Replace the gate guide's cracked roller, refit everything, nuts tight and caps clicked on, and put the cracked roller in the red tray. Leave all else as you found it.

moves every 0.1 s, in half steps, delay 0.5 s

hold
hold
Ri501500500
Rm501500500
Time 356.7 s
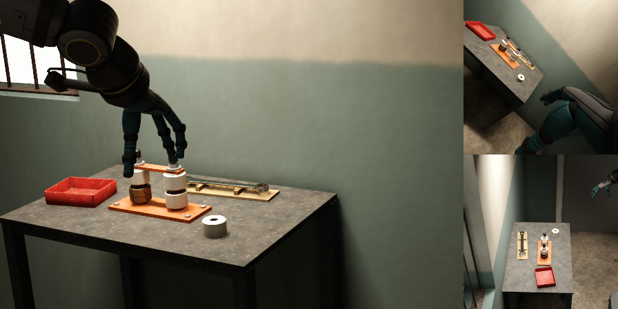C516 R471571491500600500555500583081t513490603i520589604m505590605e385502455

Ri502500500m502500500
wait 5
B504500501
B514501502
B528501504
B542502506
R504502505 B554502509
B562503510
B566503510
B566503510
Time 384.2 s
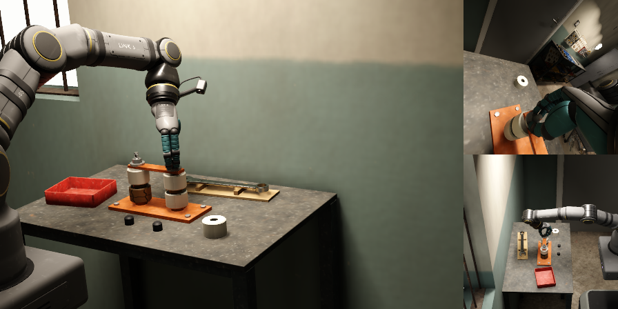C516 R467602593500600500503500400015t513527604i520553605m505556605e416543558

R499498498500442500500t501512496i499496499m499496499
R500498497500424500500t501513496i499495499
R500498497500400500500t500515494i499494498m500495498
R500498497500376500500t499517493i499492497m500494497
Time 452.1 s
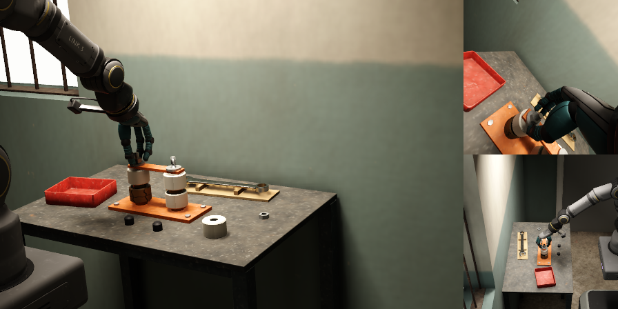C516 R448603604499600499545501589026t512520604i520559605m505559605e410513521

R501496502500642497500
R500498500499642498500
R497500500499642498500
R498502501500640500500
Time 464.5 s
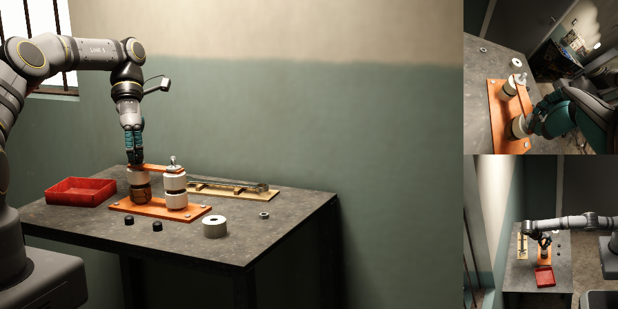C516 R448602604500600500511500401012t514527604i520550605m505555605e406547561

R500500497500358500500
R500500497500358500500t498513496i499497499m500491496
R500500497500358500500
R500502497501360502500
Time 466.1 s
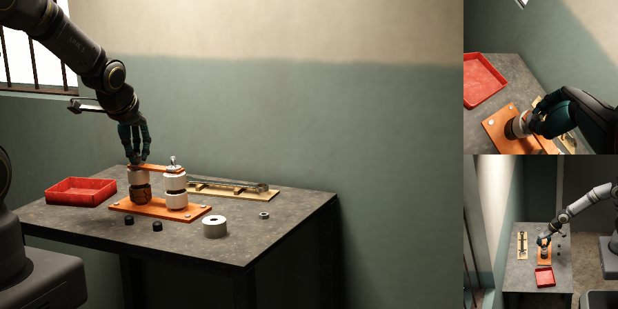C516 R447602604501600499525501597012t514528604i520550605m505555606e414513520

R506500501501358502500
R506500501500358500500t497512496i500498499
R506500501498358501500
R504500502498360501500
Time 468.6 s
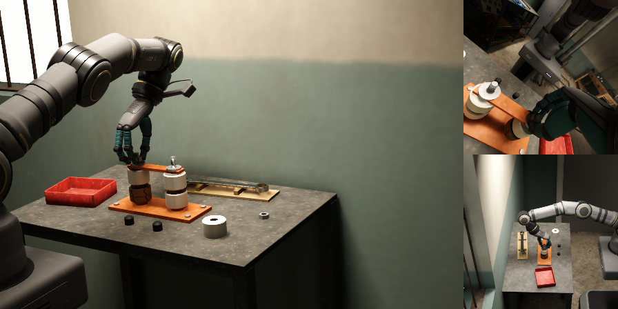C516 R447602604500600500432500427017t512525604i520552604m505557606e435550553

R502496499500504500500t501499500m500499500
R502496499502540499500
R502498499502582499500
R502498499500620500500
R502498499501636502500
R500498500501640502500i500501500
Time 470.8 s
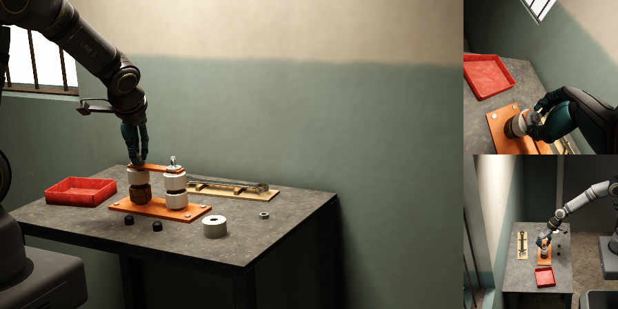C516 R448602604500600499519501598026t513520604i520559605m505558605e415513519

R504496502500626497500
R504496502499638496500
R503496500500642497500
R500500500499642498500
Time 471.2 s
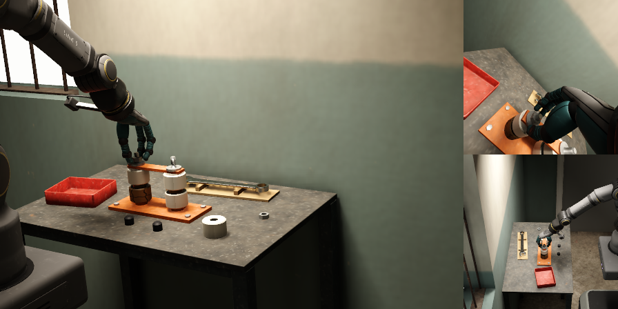C516 R447602604499600499562501578026t513520604i520559605m505558605e405513523

R500502500500642500500
R500502500500642500500
R497502500500640500500
R499502498498640501500
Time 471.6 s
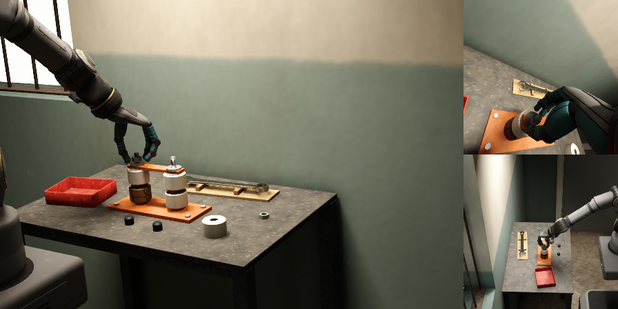C516 R448602604499600500598501521026t513520604i520559605m505558605e396518534

R499500498498640501500
R502500499500640503500
R502500499500616503500
R503500498500572503500
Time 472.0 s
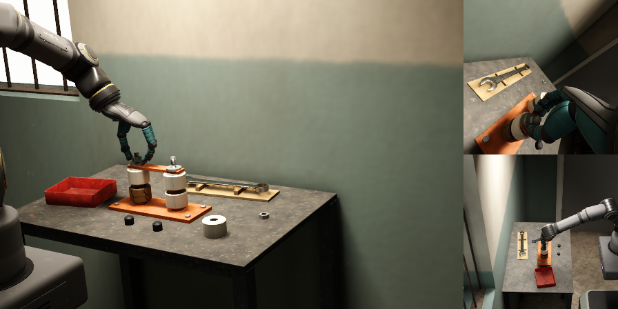C516 R448602604500600501588500452026t513520604i520559605m505558605e394527547

R502498496498532501500
hold
R502498499500502500500
hold
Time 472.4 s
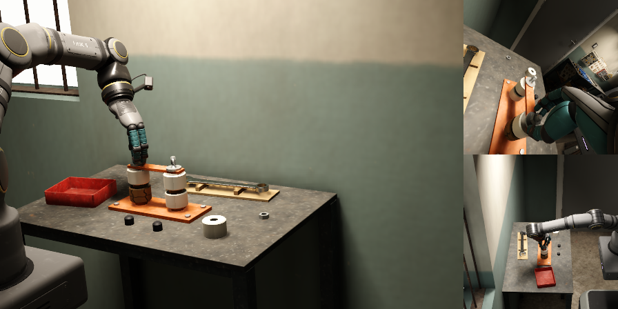C516 R447602604501600500527500404026t513520604i520559605m505558605e403543559

hold
Rt500501501i500497500m500497500
Rt500507501i500491500m500492500
Rt500505500i500495500m501496500
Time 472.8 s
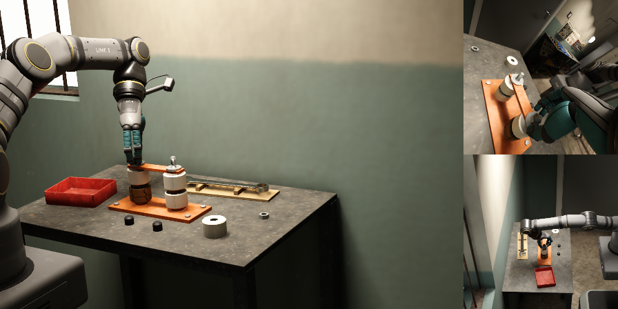C516 R447602604500600499495499400026t513520604i520559605m505558605e410548562

Rt500506499i499496499m500497499
Rt501511497i499495498m500495498
Rm500494498
R502498499500492500500t501507498m500495499
R502498499500456500500t501508497
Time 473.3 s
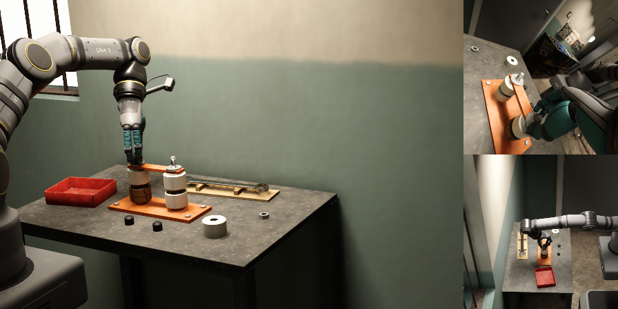C516 R448602604500600500495500400019t513523605i521554606m505554605e410548562

R502498499502414499500i499496499
R502498499500378500500t500509497i499495499m500495498
R499498498500364500500i499496499m500494497
R499498498500358500500t499510497m500494497
R499498498500358500500t499512496i499497499m500494497
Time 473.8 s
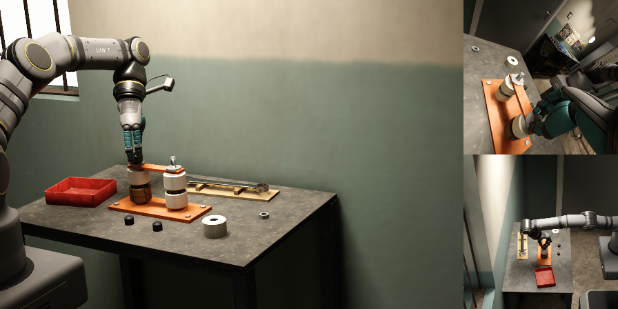C516 R448602604500600500497500400012t513527604i520552605m505552605e410548562

R500498497499358498500
R500498497499358498500t498512496
R500498497500358500500
R502498496500358500500
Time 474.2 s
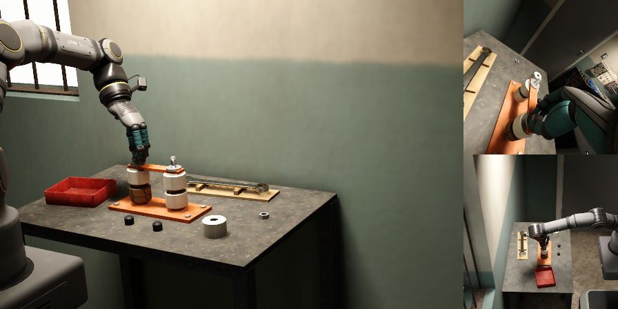C516 R448602605500600500558500418010t515528604i520549604m505551605e399538557

R502498496500358500500
R502500496500362500500
R502500496500380500500
R503498498502402499500t496512496
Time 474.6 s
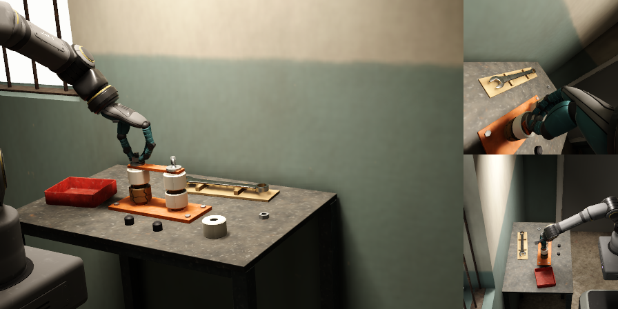C516 R448602605500600500599500485010t515528604i519549604m506551604e393524542

R505498496502418499500
R506498498502424499500
R508498497500426500500
R507498500501424502500
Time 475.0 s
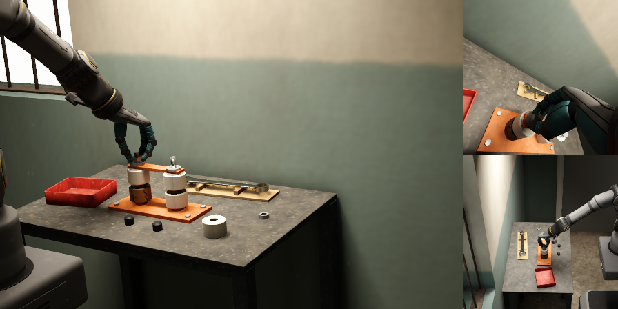C516 R447602604499600499580501560009t515528604i519550604m506551604e400514527

R507498500501422502500
R507498500502410503500
R507498502502390503500
R507498502502372503500t496510497i500495499m499492498
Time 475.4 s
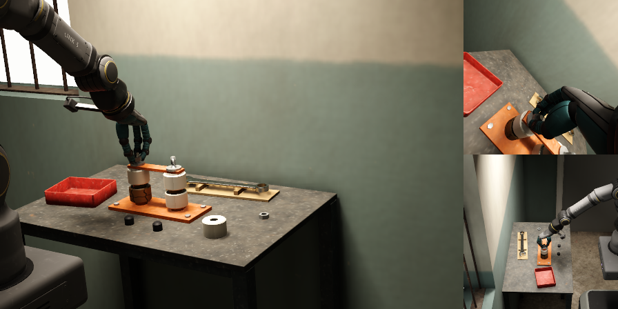C516 R447602604501600499538501593010t514529604i519550605m506552605e410512520

R507498502502362503500
R507498502501360502500
R507500502501360502500t496512496i499498499
R507500502500360500500
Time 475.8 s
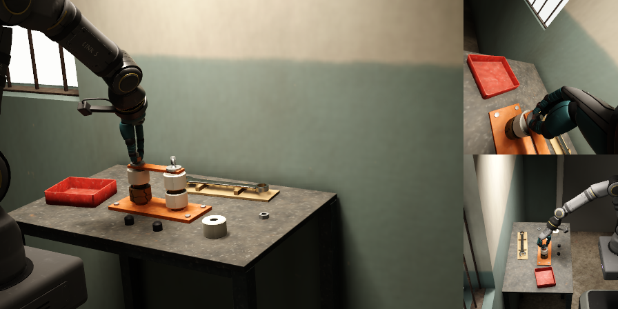C516 R447602604501600499498502600009t514529603i519550605m506552605e417513519

R504500502498360501500
R504500502498360501500
R502500503498360501500
R502500503498360501500
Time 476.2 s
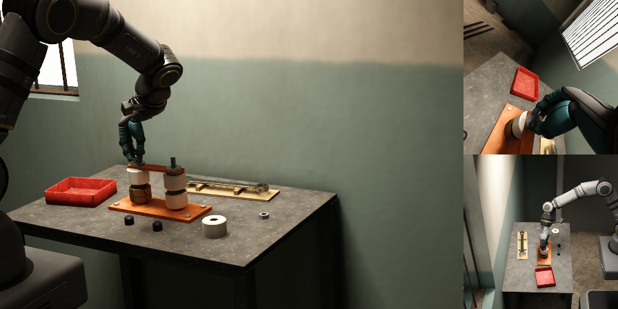C516 R447602604501600500429501570010t514528604i520549605m505551605e431521525

R502500503498360501500
R500500503498386501500
R500500503498430501500
Rt495511496i500496499m500492496
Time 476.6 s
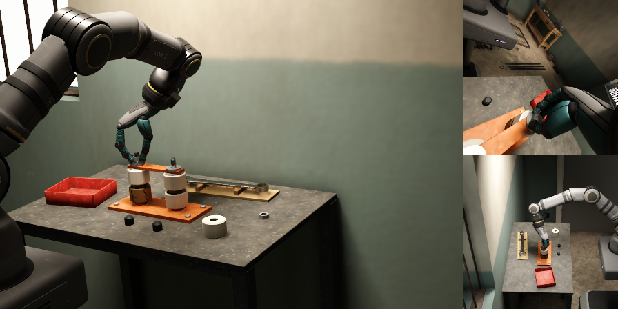C516 R448602604501600501401501488010t514528604i519550605m505551605e441538541

hold
hold
Rt495510496m500493497
R498500501500500500500t498505499i500499500m500496499
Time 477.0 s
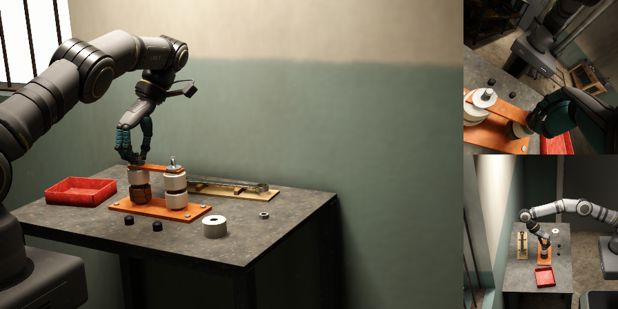C516 R448602604500600501427500432010t514529604i520550605m505552606e437548551

Rt501500500i500501500m499500500
Rt501499500m500501500
Rt500499500i500502500m500502500
Rt499498500i500503500m500502500
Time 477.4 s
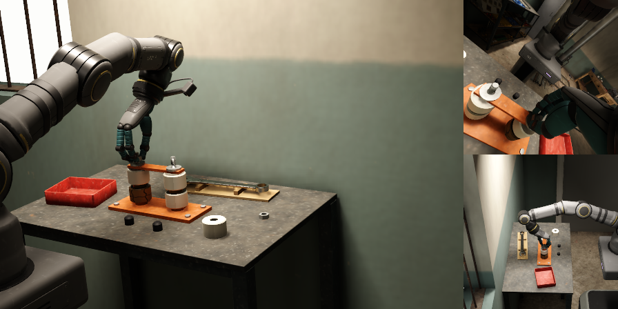C516 R448602604500600500432500427009t513529604i520549605m505552605e436550553

Rt499497500i500504500m500503500
Rt499494500i500507500m500504500
hold
hold
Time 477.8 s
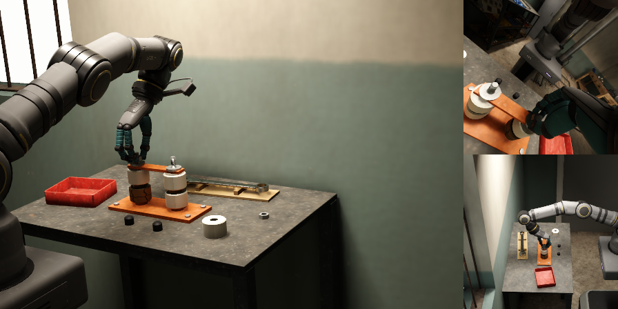C516 R448602604500600500432500426013t514527604i520551605m505553605e436550553

hold
R502498499
hold
R502496499500528500500
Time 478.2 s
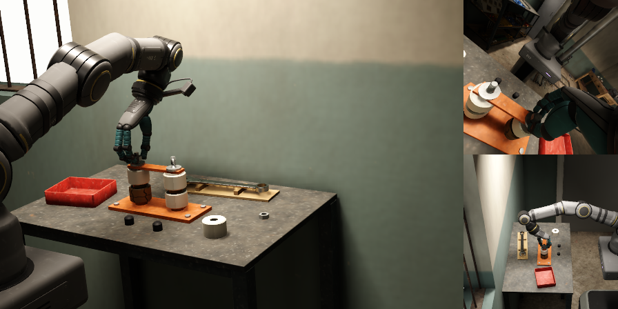C516 R448602604500600500432500427021t513523604i521556605m505557605e436550553

R502498499500570500500
R502498499500610500500
R500498497500632500500
R499498498501640502500
R499498498501642502500
R502498499501642502500e471404412
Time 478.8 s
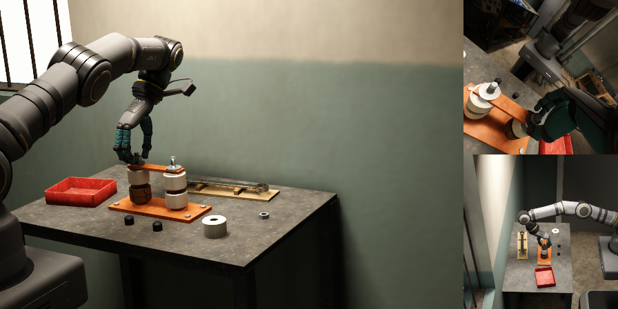C516 R448602604500600500427500431025t513521604i521559605m505558606e437549551

R502498499501642502500
R502498499501642502500
R502500499501642502500
R503500498500642500500
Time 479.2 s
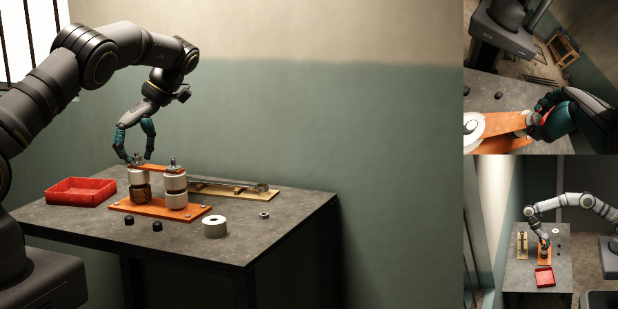C516 R448602604501600500401501486025t513521604i521559605m505558606e441540541

R503500498500640500500
R503498498502628499500
R502498499502608499500
R500498500502590499500
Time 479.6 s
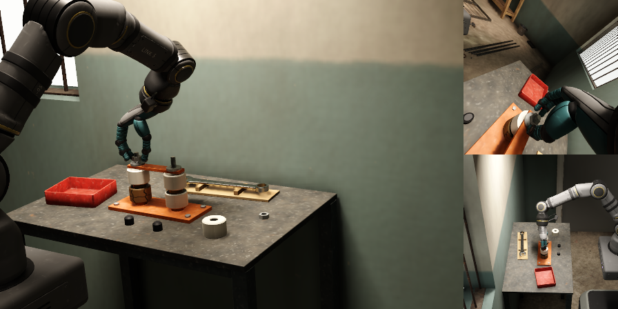C516 R447601604500600500421500561025t513520604i521559605m505558606e435524528

R500498503502580499500
R500498503502578499500
R500498503501576502500
R500498503501576502500
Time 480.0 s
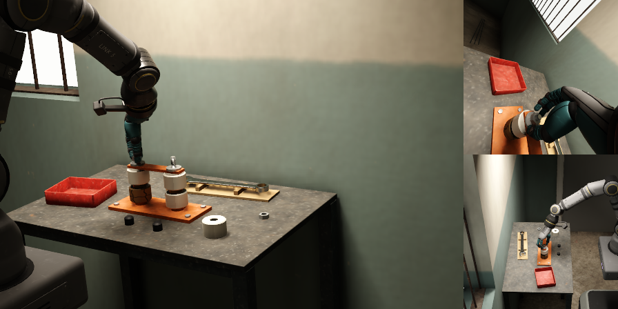C516 R448602604500600499488501599025t513520604i521559605m505558606e421515520

R501500502501580502500
R502500503500600500500
R504498502500620497500
R504496502500636497500
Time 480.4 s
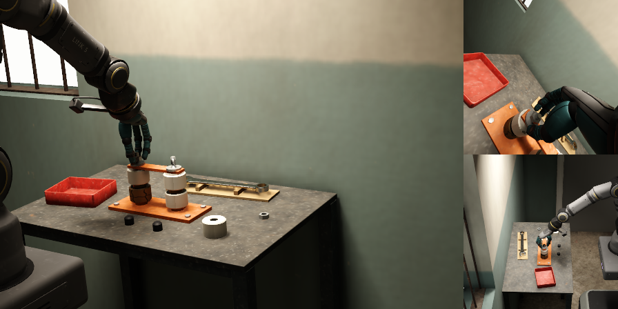C516 R448602604500600499542501591025t513520604i521559605m505558606e409512520

R503496500499642496500
R501498502500642497500
R500500500499642498500
R498502501500640500500
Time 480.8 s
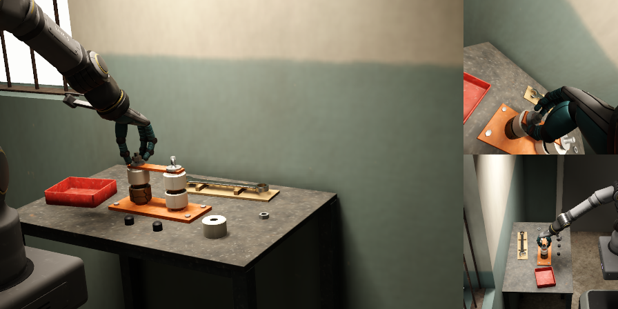C516 R447602604498600499574502567025t513520604i521559605m505558606e404513524

R499502498500640500500
R499502498498640501500
R500500497498640501500
R500500500500640503500
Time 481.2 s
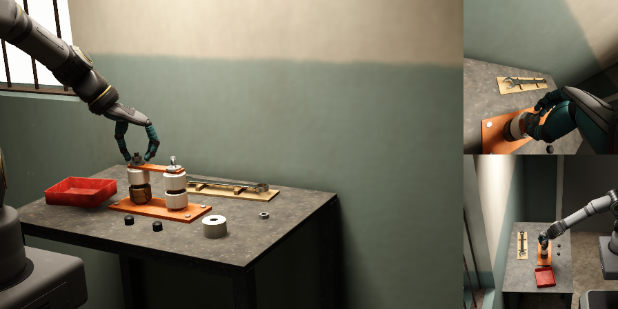C516 R448601604500600500600500496025t513520604i521559605m505558606e397519537

R502500499501626502500
R502500499500586503500
R502498496498544501500
R500498497
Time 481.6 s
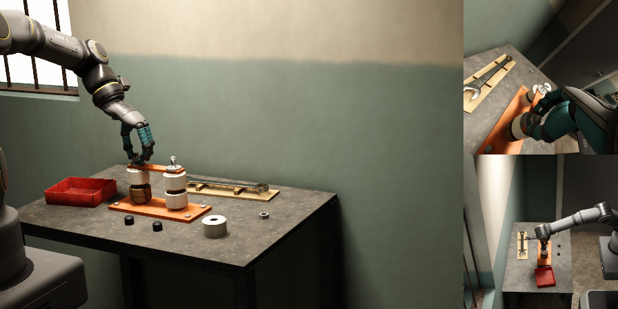C516 R448601604501600501567500426025t513520604i521559605m505558606e398533552

hold
hold
Rt500501500m500498499
Rt500507500i499494500m500494499
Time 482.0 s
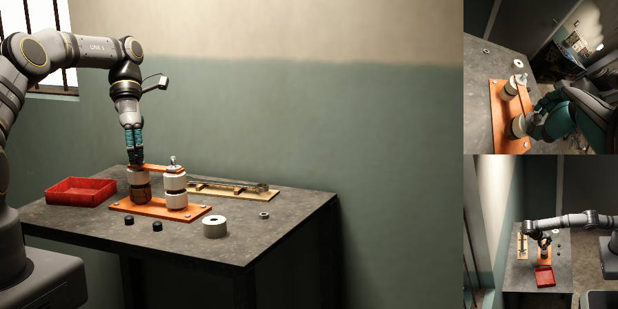C516 R448602604501600500501500400025t513520604i521559605m505558606e409547561

Rt500510500i499489500m500495500
Rt500504500m500496500
Rt500499500i500496500m500496500
Ri500501500m500495500
Rt500502500i500499500m500501500
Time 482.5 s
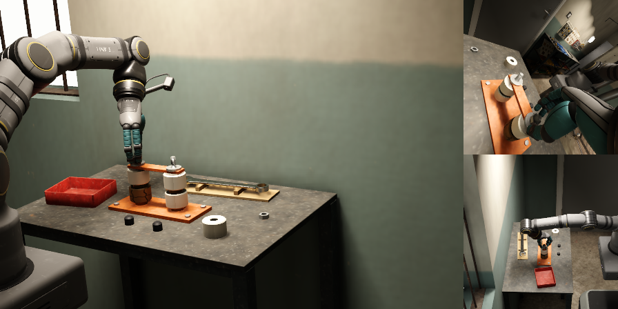C516 R448602604500600499495499400025t513521604i521559605m505557605e411548561

Rt501507499i499496499m500499499
Rt501510498i499494499m500498498
R503500500501468502500m500496498
R502500499501426502500i499495498
R500498500502386499500
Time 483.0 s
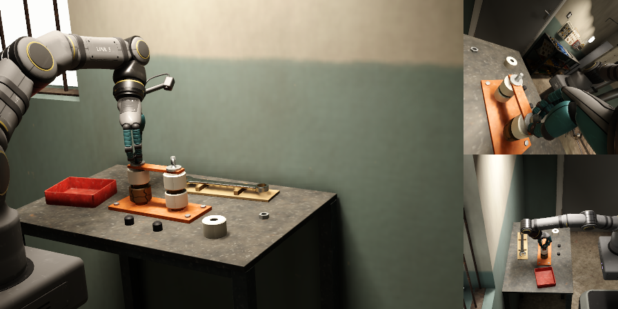C516 R447601604500600500495500400015t513525605i520552606m505552606e411548561

R500498500500366500500i499495498
R500498500499360498500t499509497m500496499
R500498497499358498500t499510497i500495499m500495499
R500498497499358498500t498511496
R500498497500358500500m499495498
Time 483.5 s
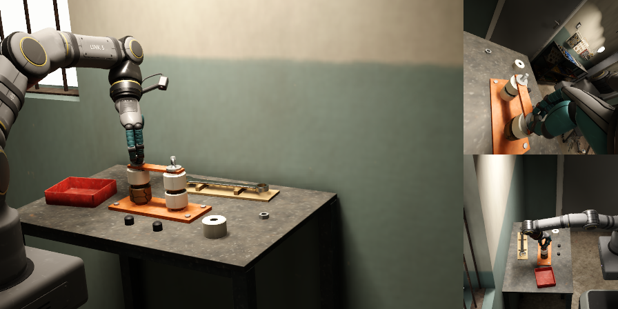C516 R448602604500600500526501403011t514527605i520550605m505552605e405542559

R500500497500358500500i499497499
R500500497500358500500
R502500496500360500500
R502500496500366500500
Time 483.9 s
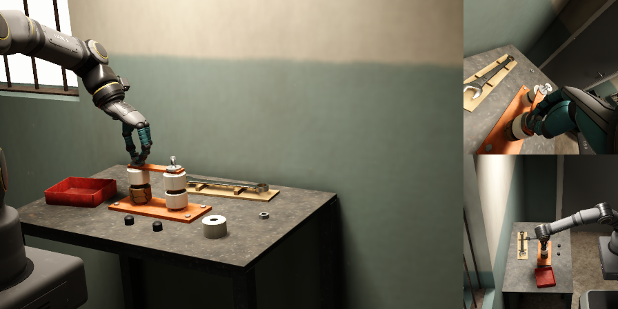C516 R448602605500600500581500442010t514527604i520548605m506551605e397531551

R502500496500378500500
R502500496502396499500
R505500496502412499500t497510497
R505500496502422499500
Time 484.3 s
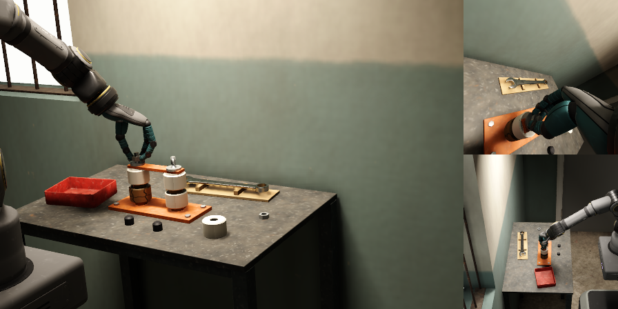C516 R447602605500600500598500518009t514528604i520548605m505551605e397518535

R508500497500426500500
R508500497500426500500
R507500500500424500500t496509497i499495498
R507498500501418502500
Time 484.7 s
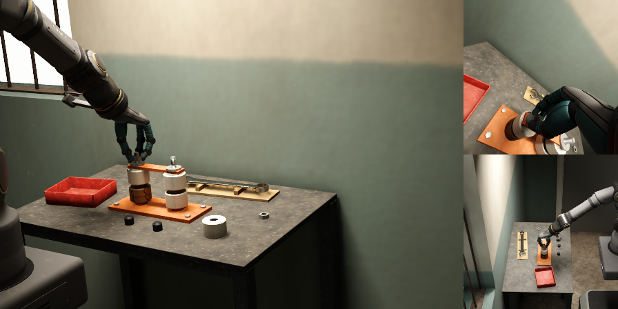C516 R447602604499600499565501576009t514528604i520549605m505552605e404513523

R507498500501400502500
R508498501502380503500
R507500502502366503500
R507500502502360503500
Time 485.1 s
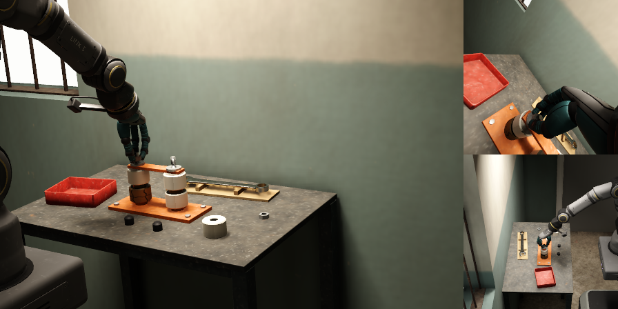C516 R447602604501600499528501596009t514529604i520549605m505552605e412513520

R507500502501360502500
R507500502501360502500t495511496i500497499m501497499
R507500502498360501500
R505500504498358501500
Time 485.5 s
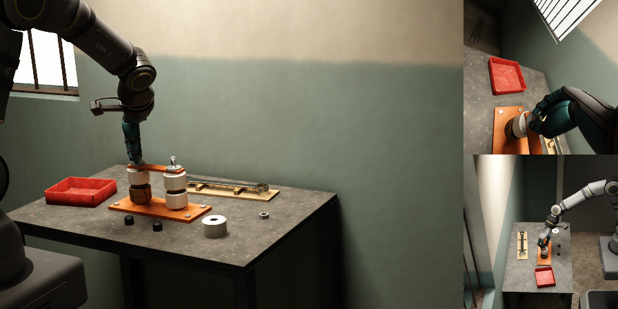C516 R447602604501600499471501596009t514528604i520549605m505551605e422515520

R504500502498358501500
R502500503498360501500
R500500503498360501500t498509497m499494498
R500500503497370500500
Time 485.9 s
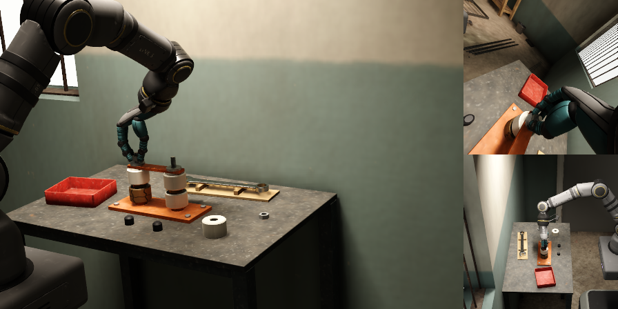C516 R447601604501600500411500546010t513528604i520548605m505551605e436525528

R498500501498408501500
hold
R498500501
R498500501500496500500
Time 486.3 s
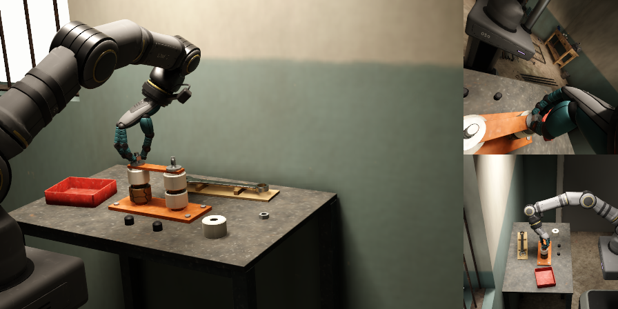C516 R448601604500600501405500469010t511529604i521548605m506553605e441541543

hold
hold
hold
R498496501
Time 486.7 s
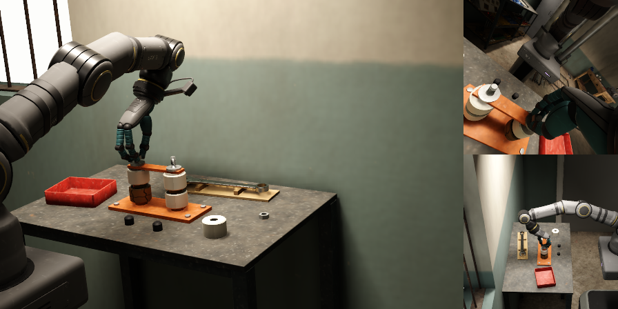C516 R448601604500600500431500427010t511528604i521548605m505553605e436550552

R498492501500502500500t500509497
R498486501500510500500
R498482501500518500500
R497478500500528500500
R497478500500534500500
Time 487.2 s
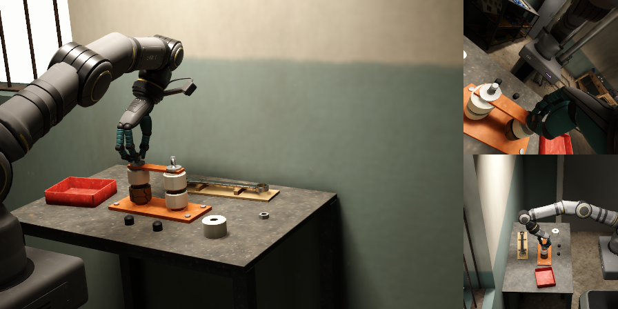C516 R448601604500600500432500426010t511528604i521548605m505553605e436550553

R498480501500532500500
R498482501501526502500t499508498
R500488500498518501500m500493497
R502494499t500508498i499498499
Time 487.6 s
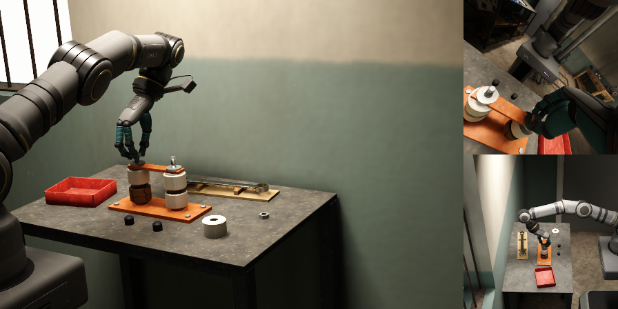C516 R448600604500600500428500430010t512528604i521548605m505553605e436550552

hold
hold
R512492493500514500500
R527482485502530499500t501507498i499499500m500495498
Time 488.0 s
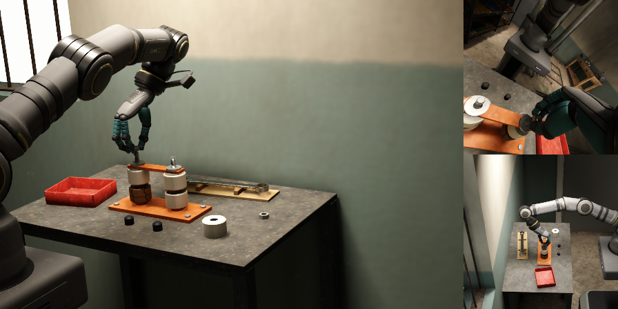C516 R447597604500600500418501443009t511528604i520548605m505553605e437547550

R550464473502558499500
R569450462501584502500
R584442456501604502500t501506498
R591444451501612502500
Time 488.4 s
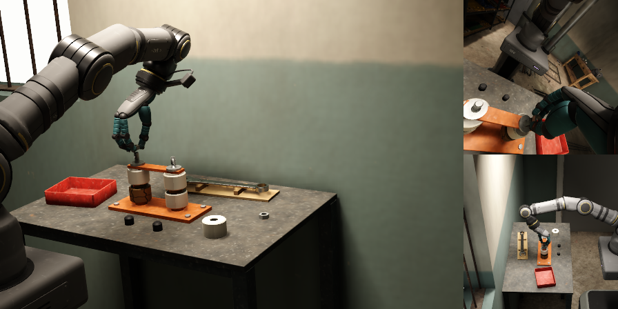C516 R448596604500600500416500446010t511528604i520548604m506553605e437547550

R587470453500610500500
R581504455500602500500
R573548461500592500500
R568582465500582500500
